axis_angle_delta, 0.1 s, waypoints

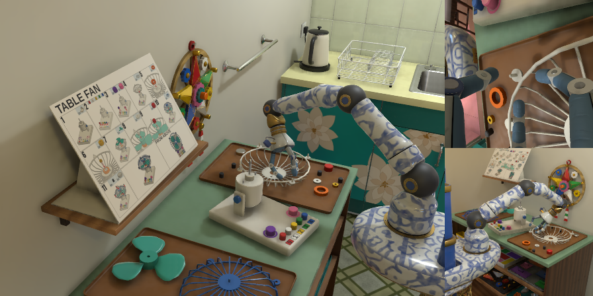R 496 -74 75, -47 48 -74, 52 -53 -67, 55, tips 0 -39 146, 29 17 147, -29 17 146. Base. Camera 114 1444 1007, 35 -81 -47, -91 -41 2

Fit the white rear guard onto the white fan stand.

position: -0.5 0.5 -1.9; rotation: -0.42 -0.78 0.46 0.9; gripper: 5.6; thumb: 0.0 0.1 0.0; index: 0.0 0.0 0.0; middle: 0.0 0.0 0.0
base: 0.0 0.0 -0.1
